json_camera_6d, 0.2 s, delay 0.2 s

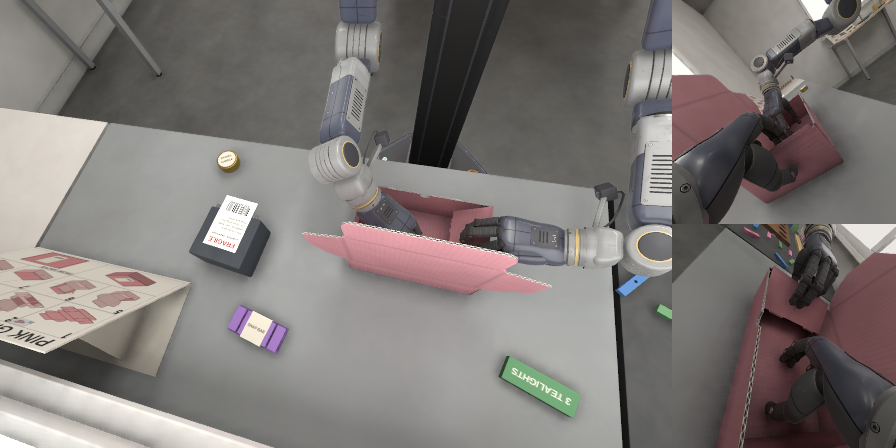R 124 21 699, 12 39 91, 81 49 -32, 64, tips 16 6 124, 24 85 126, 6 84 125, -10 41 64, -21 40 58. L 274 33 629, -40 23 89, 88 36 30, 37, tips 15 -24 124, 24 -76 126, 6 -76 125, -10 -41 65, -21 -39 60. Base. Camera 682, -11 -38 -92
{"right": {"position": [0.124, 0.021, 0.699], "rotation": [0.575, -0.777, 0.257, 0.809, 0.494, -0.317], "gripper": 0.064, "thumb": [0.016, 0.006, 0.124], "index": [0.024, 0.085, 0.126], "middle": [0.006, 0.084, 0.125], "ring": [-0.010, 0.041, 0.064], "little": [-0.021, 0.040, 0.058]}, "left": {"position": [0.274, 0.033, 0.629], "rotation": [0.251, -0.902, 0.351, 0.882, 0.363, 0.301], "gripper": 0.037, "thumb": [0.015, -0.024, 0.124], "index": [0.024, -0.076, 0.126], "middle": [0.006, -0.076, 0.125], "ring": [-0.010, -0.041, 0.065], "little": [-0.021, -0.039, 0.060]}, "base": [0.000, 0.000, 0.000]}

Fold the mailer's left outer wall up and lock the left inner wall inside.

{"right": {"position": [0.125, 0.022, 0.714], "rotation": [0.570, -0.782, 0.252, 0.813, 0.492, -0.312], "gripper": 0.061, "thumb": [0.015, 0.008, 0.124], "index": [0.023, 0.084, 0.125], "middle": [0.006, 0.084, 0.125], "ring": [-0.010, 0.041, 0.064], "little": [-0.021, 0.040, 0.058]}, "left": {"position": [0.276, 0.042, 0.653], "rotation": [0.254, -0.906, 0.340, 0.936, 0.318, 0.150], "gripper": 0.016, "thumb": [0.015, -0.030, 0.123], "index": [0.023, -0.070, 0.124], "middle": [0.006, -0.071, 0.125], "ring": [-0.010, -0.041, 0.064], "little": [-0.021, -0.039, 0.058]}, "base": [0.000, 0.000, 0.000]}
